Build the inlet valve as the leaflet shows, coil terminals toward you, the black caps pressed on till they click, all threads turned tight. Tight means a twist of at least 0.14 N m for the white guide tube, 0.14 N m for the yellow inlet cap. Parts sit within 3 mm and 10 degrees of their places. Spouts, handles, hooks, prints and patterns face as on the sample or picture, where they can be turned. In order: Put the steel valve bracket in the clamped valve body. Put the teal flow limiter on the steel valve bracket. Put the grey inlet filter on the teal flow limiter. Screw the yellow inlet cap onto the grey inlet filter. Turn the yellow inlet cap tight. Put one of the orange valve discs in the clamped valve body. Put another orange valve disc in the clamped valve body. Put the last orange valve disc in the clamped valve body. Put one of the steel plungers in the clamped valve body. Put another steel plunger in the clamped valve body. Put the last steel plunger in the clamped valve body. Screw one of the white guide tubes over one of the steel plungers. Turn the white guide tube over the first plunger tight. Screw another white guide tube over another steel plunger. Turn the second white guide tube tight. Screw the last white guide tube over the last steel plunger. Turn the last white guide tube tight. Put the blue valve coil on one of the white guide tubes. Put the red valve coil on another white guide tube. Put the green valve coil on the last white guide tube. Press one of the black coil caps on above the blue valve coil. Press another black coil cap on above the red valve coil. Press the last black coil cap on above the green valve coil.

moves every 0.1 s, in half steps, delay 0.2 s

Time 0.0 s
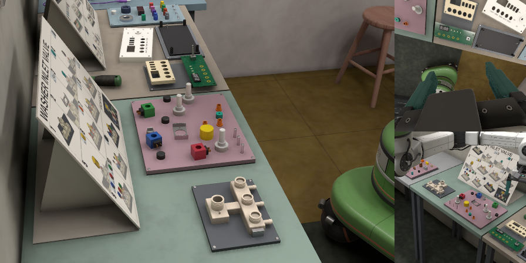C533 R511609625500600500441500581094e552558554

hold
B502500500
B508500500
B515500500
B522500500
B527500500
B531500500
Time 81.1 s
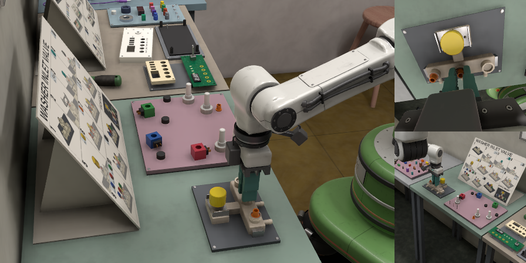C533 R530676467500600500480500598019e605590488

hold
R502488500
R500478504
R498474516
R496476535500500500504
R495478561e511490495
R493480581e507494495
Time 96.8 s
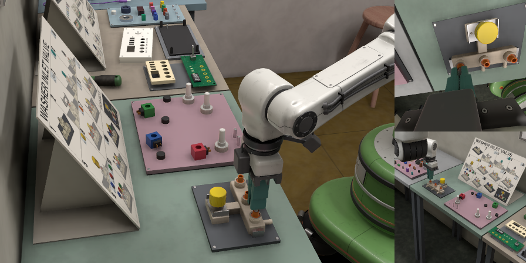C533 R533671453500600500480500598006e604586486

hold
R500498500500500500510
hold
hold
hold
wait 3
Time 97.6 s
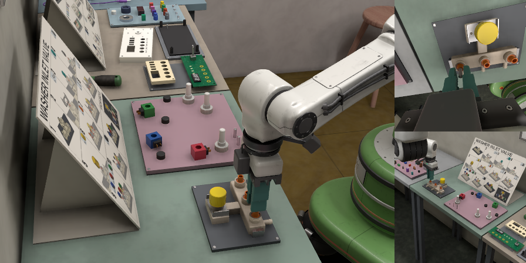C533 R533671454500600500480500598016e604586486

hold
R500492500
R500484500
R500474500
R500468504
R500468518
R500474538500500500503e521486492
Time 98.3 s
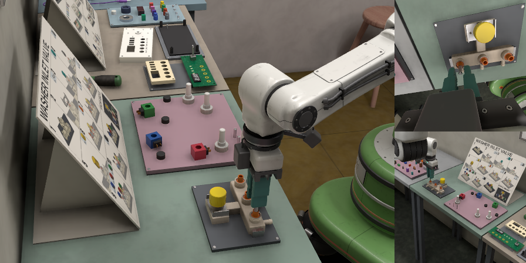C533 R533667454500600500480500598016e606584485

R498484569e526492495
R496490591e526500499
R494498607e521510504
R495504611e513512505
R495506613
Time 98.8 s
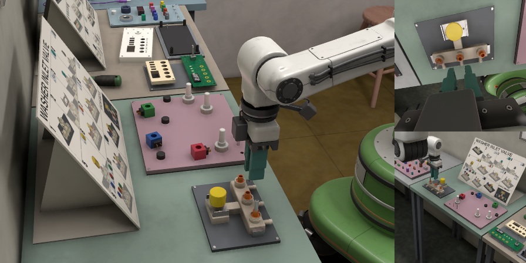C533 R532663472500600500480500598019e611583485

R495508613
R495510615
R495512613
R494516609e479522512
R495518599e475522513
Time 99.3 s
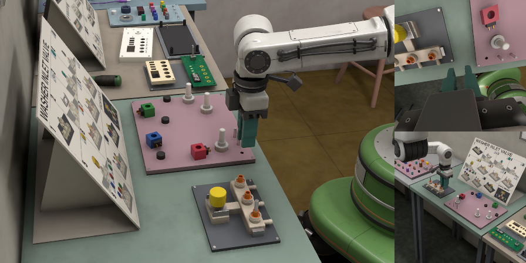C533 R531665502500600500480500598019e610589487

R495518583e477522513
R497520563
R498518538
R500516520
R501510506
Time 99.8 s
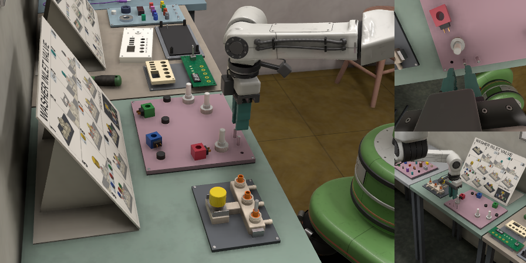C533 R530670522500600500480500598019e605595491

hold
hold
hold
R498508500
R498516500
R500528502
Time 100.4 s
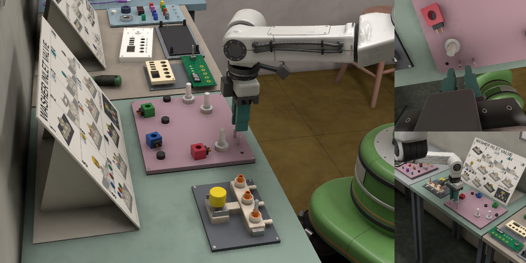C533 R530672522500600500480500598019e604596491

R500532502
R502534500
R500528500500500502481
R500520500
R500510500
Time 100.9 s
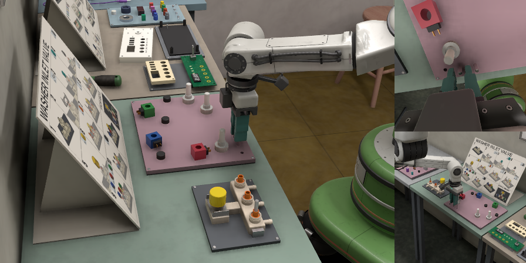C533 R530680523500600500480500598019e605600494

hold
R500500500
hold
hold
R500494500
R500486500
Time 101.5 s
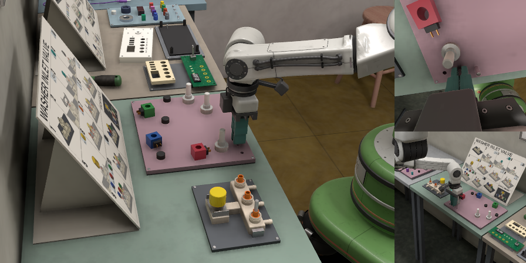C533 R530681522500600500480500598006e605600494

R500474500
R500464498e498478486
R500454486
R501446472
R502448443
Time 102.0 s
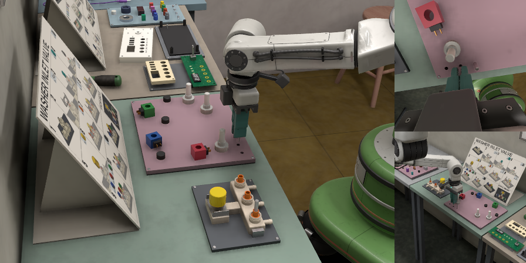C533 R530674521499600500480500598006e605596491

R501456421
R501466407
R501474401
R501482399
R501488399e505472487
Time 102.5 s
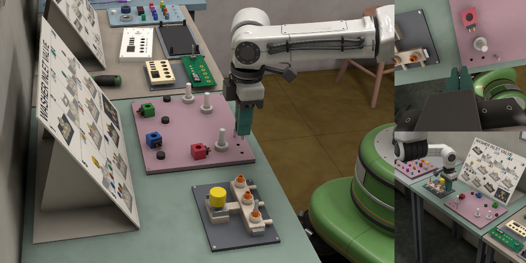C533 R530664501500600501480499598006e610588487

R501490401
R501492403
R502498411
R501504421
R499512442
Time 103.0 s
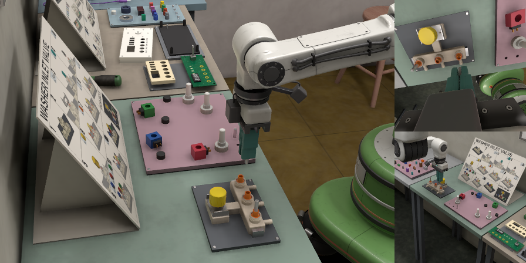C533 R530661476500600501480499598006e610583485

R500518462
R500522482
R501522494
R500518500
R500512500
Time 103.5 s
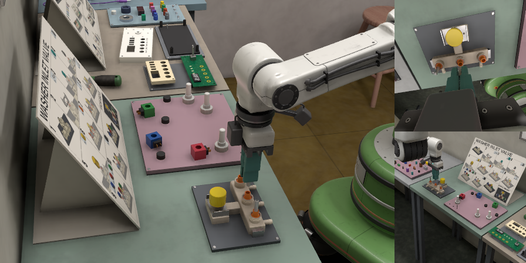C533 R530666467500600500480500598006e608585486

hold
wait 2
R500500502
R500502502
R500504500
R500506500
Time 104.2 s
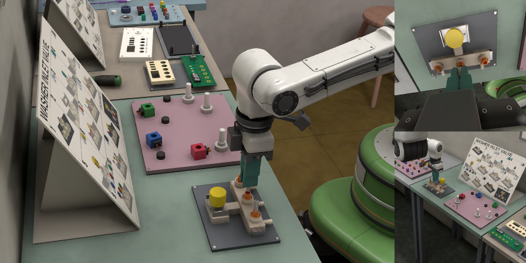C533 R530668467500600500480500598006e608586486

R500508500
R500510500
R500510500
R500508502
R500506502
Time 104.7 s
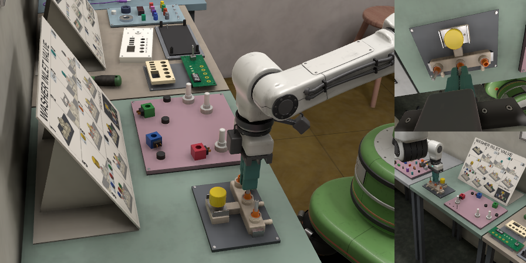C533 R530670467500600500480500598006e607588487

hold
hold
hold
R500498500500500500510
hold
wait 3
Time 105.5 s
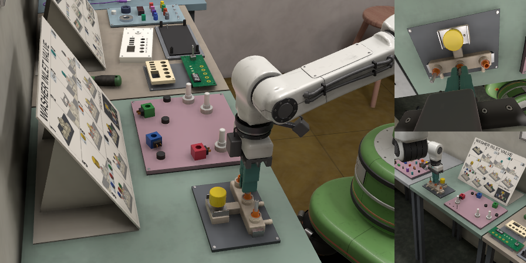C533 R530671467500600500480500598006e607588487

hold
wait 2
R500492500
R500482500e499484492
R502474500
R500470502
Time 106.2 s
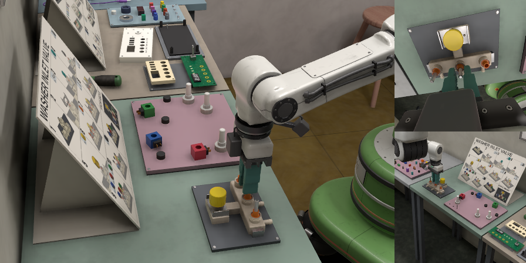C533 R530670467500600500480500598016e607587486

R500470516
R498474536500500500503
R499482563
R498490585
R497498601e504508504
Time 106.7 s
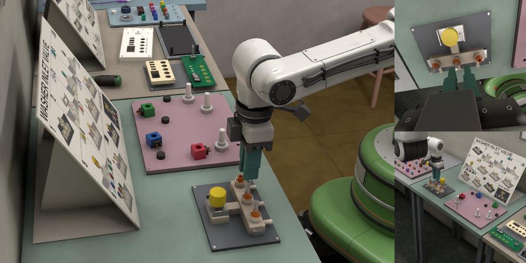C533 R530663472500600500480500598016e610584485

R498504607e496510504
R496506607
R496508607
R496510607
R496514607
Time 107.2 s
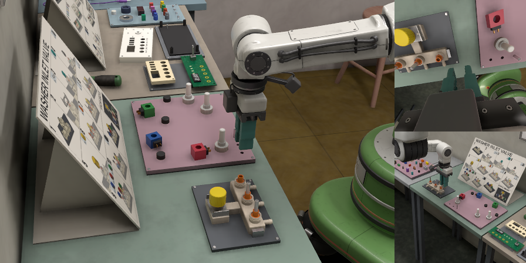C533 R529664498499600500480500598019e609588487

R495516601e469522514
R498516591
R498518573
R498520557
R500520534
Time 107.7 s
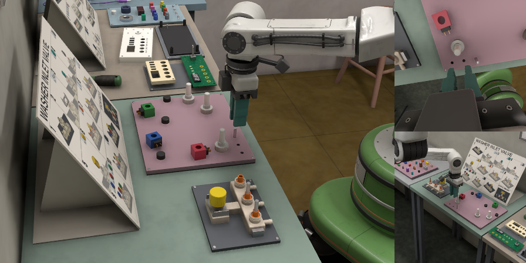C533 R529667524500600500480500598019e602594491

R500516518
hold
hold
hold
hold
